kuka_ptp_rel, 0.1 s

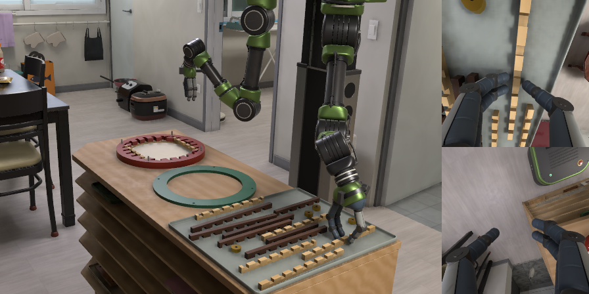R joints 56 -2 141 -31 -108 -148, 219 -520 969, 0 0 -100, 27 96 0, 54, tips 0 -36 145, 12 35 147, -12 35 147. L joints 43 29 79 -29 -80 -133, 485 668 866, 0 0 -100, -3 100 0, 21, tips 0 20 145, 12 -19 147, -12 -18 147. Torso joints 591. Base. Camera 1503 1486 1527, -56 -76 -32, -81 58 3

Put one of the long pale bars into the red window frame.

R: GRIP(53.6)
L: PTP_REL {A1 -0.07, A2 -0.05, A3 -0.07, A4 -0.04, A5 0.07, A6 0.12}
L: GRIP(17.1)
L: SET_thumb({thumb_x 0.0, thumb_y -3.1, thumb_z 0.0})
L: SET_index({index_x 0.0, index_y 5.3, index_z 0.0})
L: SET_middle({middle_x 0.0, middle_y 4.6, middle_z 0.0})
